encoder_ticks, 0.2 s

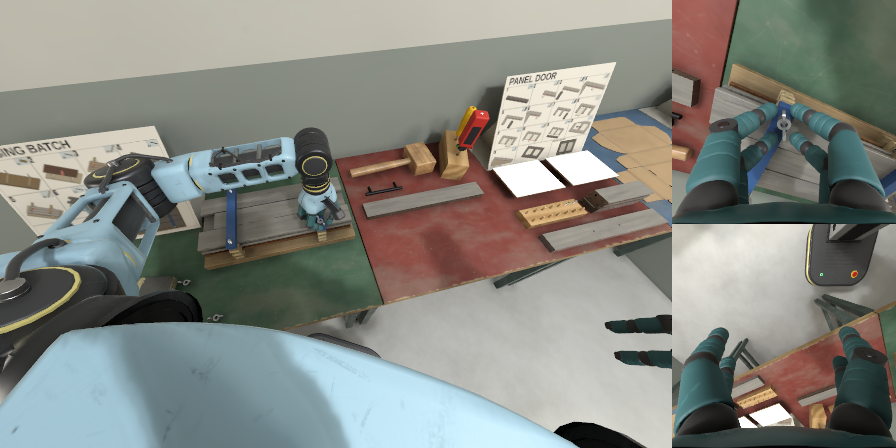R joints 81 121 -62 139 109 -99 -69, 245 -402 291, 0 0 -100, 0 100 0, 112, tips 19 -66 131, 19 66 131, -19 66 131, -19 -66 131. L joints 61 45 -73 113 70 -94 28, 419 148 120, 0 0 -100, -80 60 0, 12, tips 19 14 131, 19 -14 131, -19 -14 131, -19 14 131. Torso joints 733. Base. Head 16 58. Camera 118 18 619, 51 15 -85, 27 -96 0
2968,3424,1342,3633,3284,919,1264,112,19,-66,131,19,66,131,-19,66,131,-19,-66,131,2747,2561,1222,3336,2848,975,2363,12,19,14,131,19,-14,131,-19,-14,131,-19,14,131,733,0,0,2048,2229,2708

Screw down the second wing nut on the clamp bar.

2968,3424,1342,3633,3284,919,1263,112,19,-66,131,19,66,131,-19,66,131,-19,-66,131,2765,2557,1227,3351,2850,947,2379,2,19,9,131,19,-8,131,-19,-10,132,-19,10,132,733,0,0,2048,2230,2708
